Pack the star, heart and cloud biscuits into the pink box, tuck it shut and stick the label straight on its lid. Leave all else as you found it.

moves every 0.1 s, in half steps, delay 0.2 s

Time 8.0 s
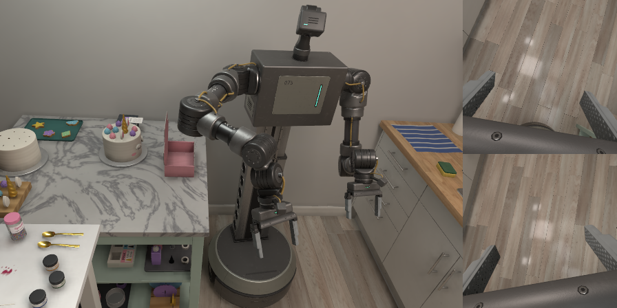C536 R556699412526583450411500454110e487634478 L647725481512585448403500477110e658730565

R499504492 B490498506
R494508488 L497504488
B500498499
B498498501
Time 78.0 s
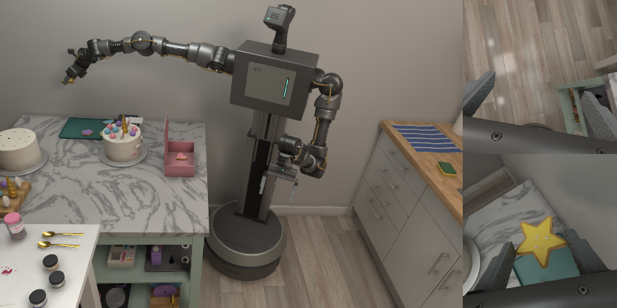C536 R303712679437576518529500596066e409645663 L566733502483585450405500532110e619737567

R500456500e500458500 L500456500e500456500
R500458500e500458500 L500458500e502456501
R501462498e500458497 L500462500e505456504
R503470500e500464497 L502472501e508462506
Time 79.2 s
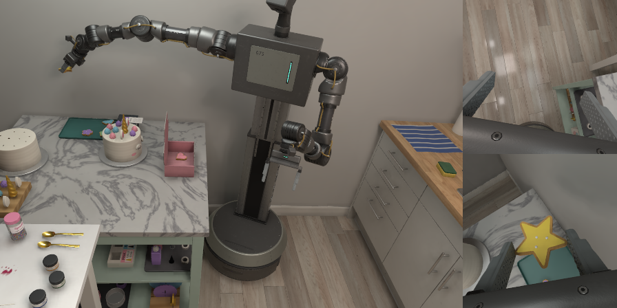C536 R303698679437576519529500596066e409631663 L566719502483585450405500532110e620723568

R515534494505490494500
R531568489511480489500
R546594483515474484500
R560608481518468481500
R566604481516466480500
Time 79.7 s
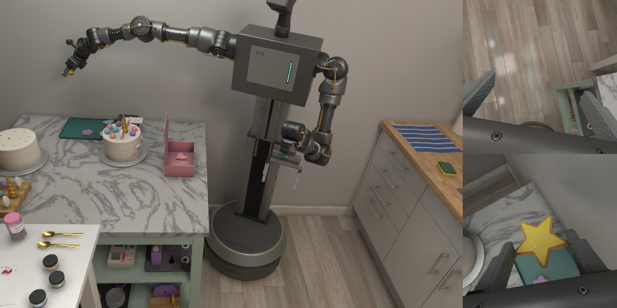C536 R307708678440578517519493598066e409633666 L566719502483585450405500532110e620723568

R576600478513466480500
R583596479513464480500
R592586480514464478500
R599580481513462477500
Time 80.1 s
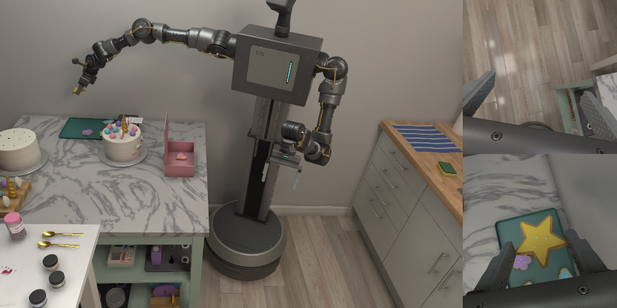C536 R321729673448584513494481598066e410635669 L566719502483585450405500532110e620723568

R605566483511462476500
R612554486511462476500
R621540485510460475500e495464473
R627530487509462472500
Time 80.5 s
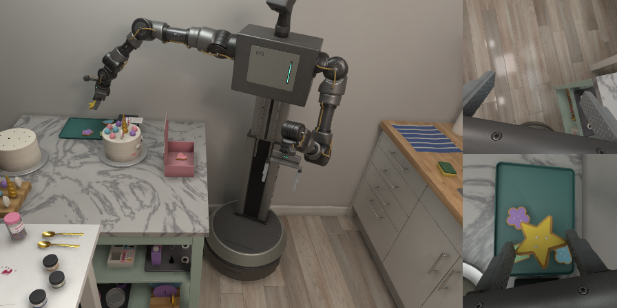C536 R342745670459591508465476590066e410631667 L566719502483585450405500532110e620723568

R628518489508464471500
R629510492507466472500
R631506496505468471500
R628502499504470472500e500472474
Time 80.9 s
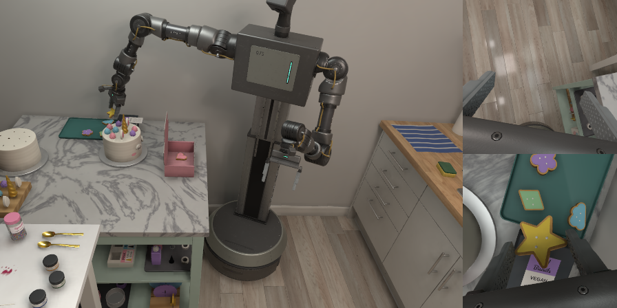C536 R368751667476597506438480576066e409624662 L566719502483585450405500532110e620723568

R628502502502472471500e499482476
R629502504502474471500e499488482
R629502504501476473500
R630502506498476473500
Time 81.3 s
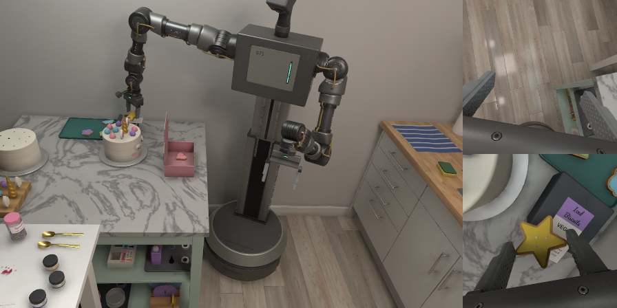C536 R394751667494600505421492560066e409620658 L566718502483585450405500532110e621722568

R630502506498478473500
R630502503497478472500
R630498500495478473500e499518504
R628496496494480475500
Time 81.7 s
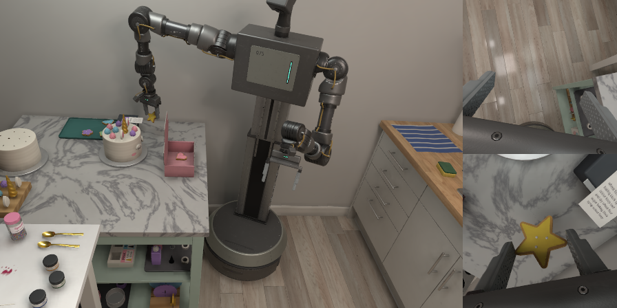C536 R421752668511599505412508546066e409621658 L566719502483585450405500532110e620722568

R628494489493480474500
R627494480488478473500
R620496467483478476500
R613500449479480481500
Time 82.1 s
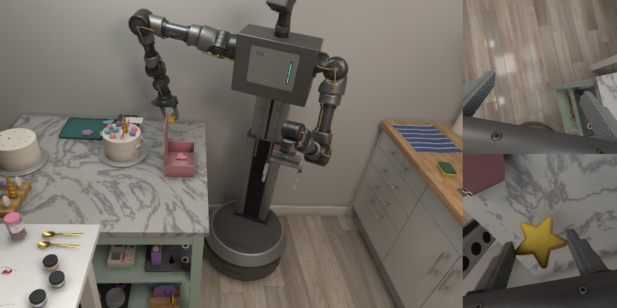C536 R448751666529596503409526531066e409625661 L566719502483585450405500532110e620723568

R592504425473482489500
R569510399467482494500
R544514382463486504500
R522518375463494514500
